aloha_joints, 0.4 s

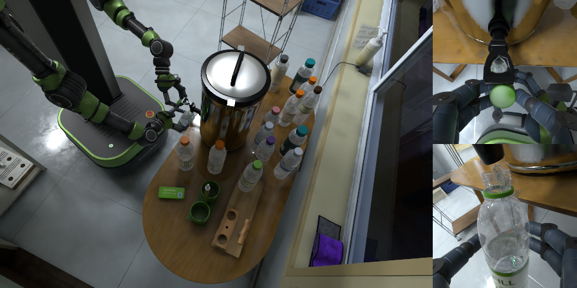R joints -32 10 40 94 -71 -13, 387 179 406, 37 83 -41, 83 -49 -25, 50, tips 0 -34 145, 12 33 146, -12 34 146. L joints -1 -37 121 45 -54 69, 358 169 519, 57 8 -82, 15 -99 0, 21, tips 0 19 144, 12 -19 146, -12 -19 145. Torso joints 354. Base. Camera 867 -315 1435, -24 41 -88, 77 63 9
[-0.011, -0.646, 2.118, 0.778, -0.935, 1.197, 0.17, 0.000, 0.019, 0.144, 0.012, -0.019, 0.146, -0.012, -0.019, 0.145, -0.563, 0.167, 0.694, 1.649, -1.237, -0.219, 0.40, 0.000, -0.034, 0.145, 0.012, 0.033, 0.146, -0.012, 0.034, 0.146, 0.354, 0.000, 0.000, 0.000]

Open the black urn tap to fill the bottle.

[-0.011, -0.646, 2.118, 0.777, -0.935, 1.198, 0.05, 0.000, -0.003, 0.135, 0.012, 0.003, 0.137, -0.012, 0.003, 0.136, -0.563, 0.166, 0.696, 1.649, -1.238, -0.216, 0.28, 0.000, -0.019, 0.142, 0.012, 0.021, 0.144, -0.012, 0.021, 0.144, 0.354, 0.000, 0.000, 0.000]
